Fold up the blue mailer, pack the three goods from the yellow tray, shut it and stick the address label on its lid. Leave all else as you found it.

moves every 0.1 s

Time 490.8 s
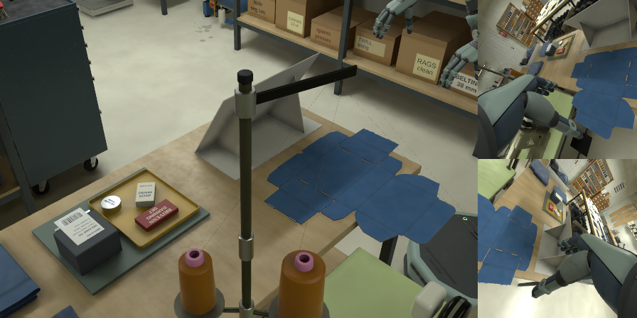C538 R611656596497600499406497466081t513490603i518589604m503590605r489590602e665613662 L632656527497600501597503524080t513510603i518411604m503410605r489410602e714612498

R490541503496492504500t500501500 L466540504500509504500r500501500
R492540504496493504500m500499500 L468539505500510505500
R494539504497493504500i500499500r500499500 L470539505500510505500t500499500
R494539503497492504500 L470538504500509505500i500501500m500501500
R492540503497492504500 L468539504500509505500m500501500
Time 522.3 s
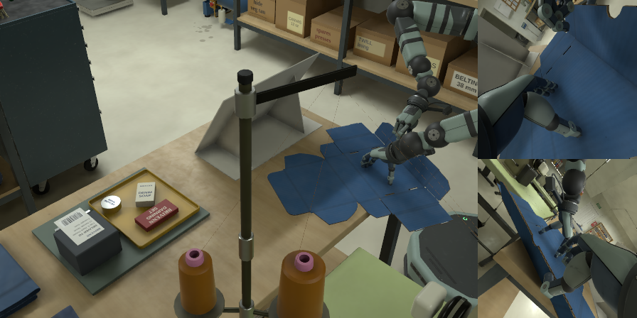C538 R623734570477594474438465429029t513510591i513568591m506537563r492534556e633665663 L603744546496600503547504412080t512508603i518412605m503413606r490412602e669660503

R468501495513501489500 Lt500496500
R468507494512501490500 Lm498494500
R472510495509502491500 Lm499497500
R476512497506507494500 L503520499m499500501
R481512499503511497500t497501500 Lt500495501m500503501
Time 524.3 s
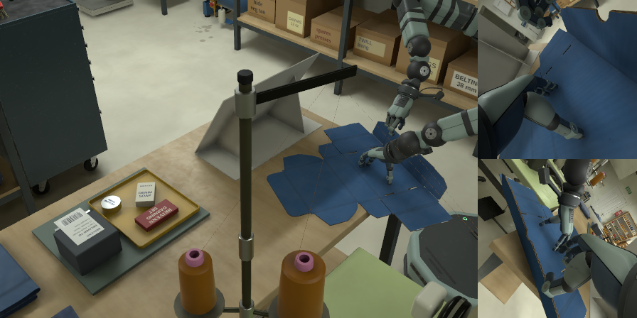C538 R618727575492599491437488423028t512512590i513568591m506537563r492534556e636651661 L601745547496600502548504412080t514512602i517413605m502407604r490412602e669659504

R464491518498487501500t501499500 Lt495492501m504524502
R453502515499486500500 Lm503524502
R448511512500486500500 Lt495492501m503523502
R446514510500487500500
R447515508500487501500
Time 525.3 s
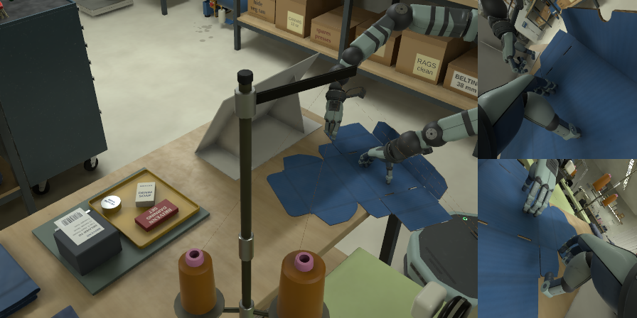C538 R572739584496598483477483404028t513511590i513568591m506537563r492534556e630669653 L601744547496600503548505412080t511509603i518413605m505419605r490412602e669659503

R486526497 Lm500507503
R494515499499500500500 Lt498494501m500505503
Lm500504503
R499500500500500500500 L507522496m500503503
R499501500 Lt499495501m500502503
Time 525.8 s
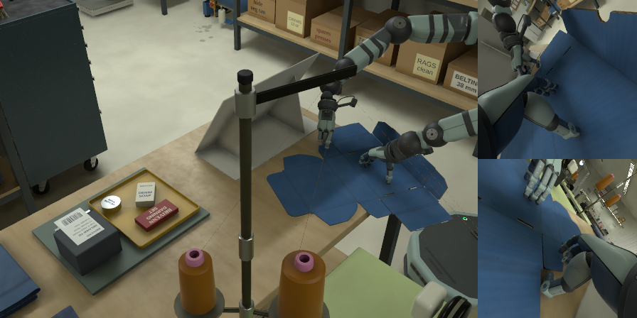C538 R568746584497598481480481404028t513511590i513568591m506537563r492534556e629676647 L601744547496600503547505412079t511508603i518414605m504418606r490412602e669659503

Lm500501503
Lm500500502
Lt500496501m499499502
Lm499498502
R498502499 Lm499497502
R497503499 Lt501497501
Lm499496501
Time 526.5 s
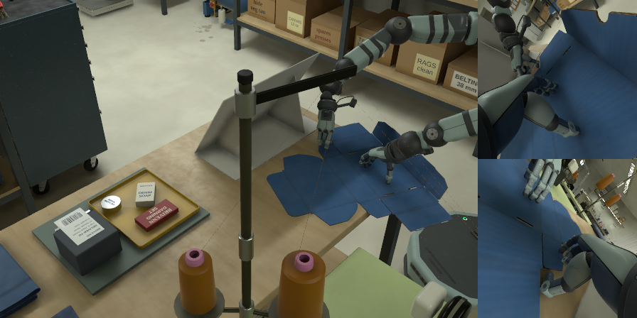C538 R568746584496598482480481404028t513511590i513568591m506537563r492534556e629676647 L602744547496600503547504412078t511507603i518414605m504417606r490412602e669659503

Lt502498500m499495501
Lm499494501
Lt503498500m499493501
L505522498m499493501
Lt503498501m498492501
Lt503498501m498492501
Rt501500500 Lt504498501m498491501
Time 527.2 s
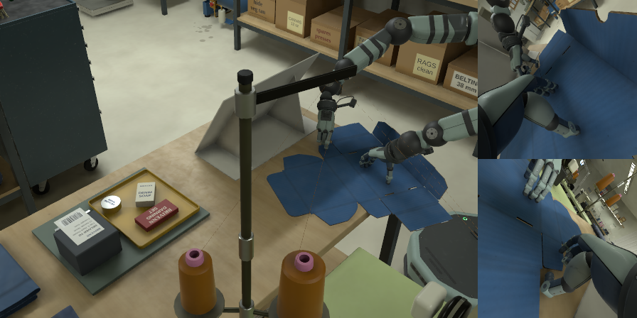C538 R568746584496598482480481404028t513511590i513568591m506537563r492534556e629676647 L602744546496600502547503412078t512506604i518414605m504416605r490412602e669659503

hold
Lm497490500
R496504498500499500500 Lt504499500m497489500
R491508496500498500500 Lm497488500
R490508496500498500500 Lt505499500m497488500
R494507498t499500500 Lm497488500
R497506498t498500500 Lt506499501m497488500
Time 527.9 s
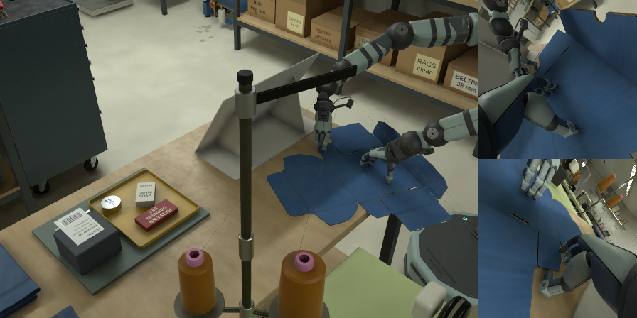C538 R565746582496598482482482403028t515511590i513568591m506537563r492534556e629679642 L602744546496600502547503412077t511504603i518414605m504414606r490412602e669659503

R500505495 Lt507500501m497488499
R501504492t498500500 Lm497487499
R502504490
R502503492t499500500 Lt507499500
Lm498495500
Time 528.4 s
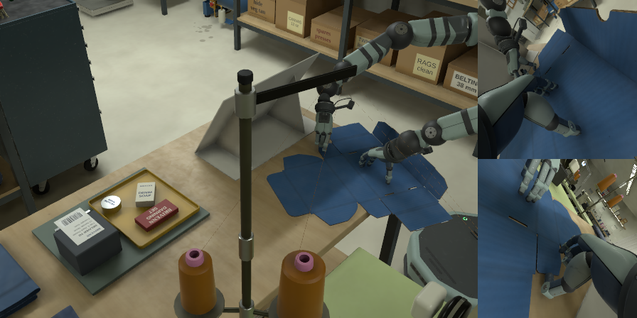C538 R566746580496598482481482403030t512510591i513568591m506537563r492534556e629678641 L601745547497600501547502412080t512507603i518414605m502405605r490412602e668659504

Lm499498500
Rt501502500 Lm500502501
Rt502502500 Li499498499m501504501
Rt502503500 Lm501507502
R499501498500500500500 Lm501508502
R501499497496499500500 Lt507497501m502510503
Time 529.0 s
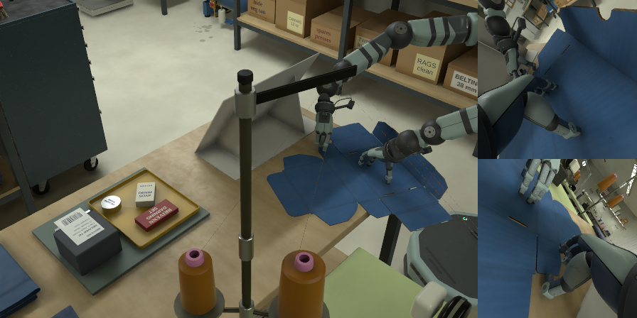C538 R566746580497598482482482403030t512510591i513568591m506537563r492534556e629677641 L601745547497600501547502412080t512508603i518415605m501403604r490412602e668659504

R503496494489499501500t502503499 Li500497499m502512503
R504491493484499503500t501504499 L508521496t507496501m502513502
R504487494483500503500t502504499 Li499495498m502514502
R504483493483500503500t504504498 Li499495498m502515503
R504482491485500502500t504504498 Lm503516503
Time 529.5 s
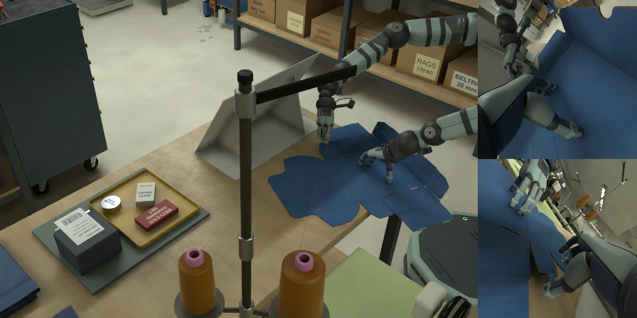C538 R566740579492590458484457411029t510511591i513568591m506537563r492534556e630681651 L601745547497600501547502412080t515510603i518415606m502406604r490412602e669659504

R505482487t505504498 Lt504495501i499494498m503517503
R506482481499499500500t505503499 L507521497m503518503
R508484474507499499500 Lt503494501i500495498m502519503
R510488468513499497500t504501500 Lm502519503
R512496466516500496500t503500500 L508522496t502493501m502520503
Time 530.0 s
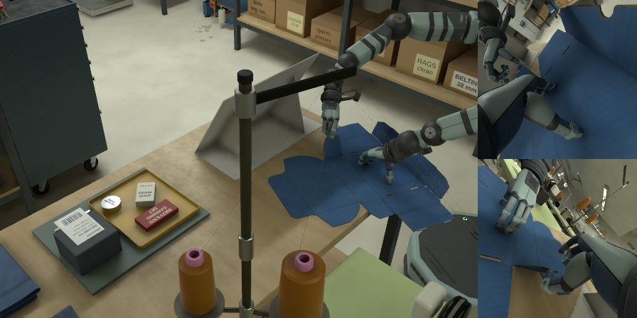C538 R569730571494593465484464408024t515515589i513568591m506537563r492534556e630673649 L601745547497600501547503412080t515511602i517411604m503407604r490412602e668660504

R512504465517500497500t502498501 Li500499499m502521503
R512511468516500497500t501497501 Lt501493502i501499499m502522503
R510517471514500497500t500495501 Li501499499m502524503
R508520475510504498500t499493501 Lt500493502i501499499m502525503
R506517477506509499500t499496501 Lm502525503
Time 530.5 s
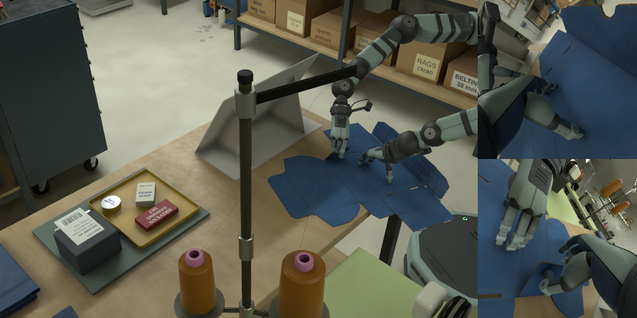C538 R574735557498599488479488403028t515511590i513568591m506537563r492534556e629668631 L601745547496600502547504412080t515512602i518413605m503409604r490412602e669660504

R505517482503511500500t499497500 Lt498492502i500498499m502525503
R503515487501510500500t499498500 Lm502526503
R501514492500509500500t499499500 Lt497492501
R501514494500508500500t499500500 Li500497498m502527502
R500511495500505500500t499501500 Lt497492501i501497498m502528502
